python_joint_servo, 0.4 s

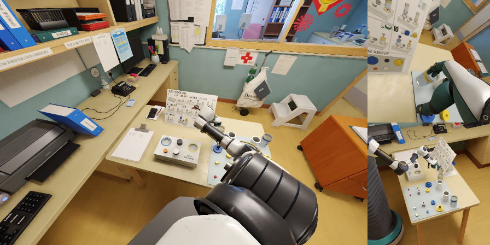R joints 2 44 84 7 -87 91, 354 -612 915, 0 0 -100, -6 -100 0, 79, tips 15 0 124, 24 93 125, 7 94 125, -10 40 66, -21 39 60. Torso joints 457. Base. Head -43 45. Camera 50 -61 1561, 52 -48 -71, -68 -73 0
arm.servo_j([0.031, 0.768, 1.464, 0.122, -1.524, 1.583])
arm.gripper.move(0.079)
arm.move_thumb(0.015, 0.000, 0.124)
arm.move_index(0.024, 0.093, 0.125)
arm.move_middle(0.007, 0.094, 0.125)
arm.move_ring(-0.010, 0.040, 0.066)
arm.move_little(-0.021, 0.039, 0.060)
torso.move(0.457)
base.move(0.000, 0.000, 0.000)
head.move(-0.747, 0.786)

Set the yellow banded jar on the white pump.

arm.servo_j([-0.105, 0.949, 1.345, 0.310, -1.245, 1.539])
arm.move_middle(0.007, 0.095, 0.125)
arm.move_ring(-0.010, 0.040, 0.065)
